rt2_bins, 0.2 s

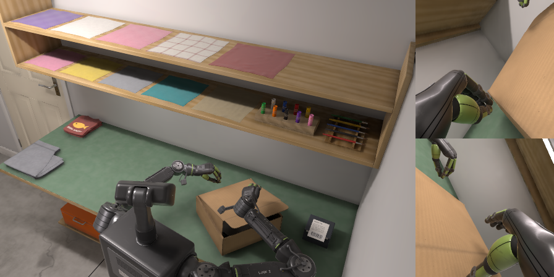R 534 -122 264, 49 -14 -86, 75 56 34, 96, tips 15 -12 123, 21 105 124, 4 106 125, -12 107 122, -27 102 104. L 661 147 153, 39 -51 -77, -49 59 -64, 0, tips 14 -42 124, 21 -52 126, 4 -50 125, -12 -51 122, -28 -53 109. Base. Camera -474 -598 1384, 66 47 -58, 58 -81 0

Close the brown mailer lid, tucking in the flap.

0 127 125 120 129 125 128 0 128 127 127 128 128 128 128 128 128 128 128 128 128 128 128 131 131 114 127 126 130 255 128 128 128 128 128 128 128 128 128 128 128 128 128 128 128 128 128 128
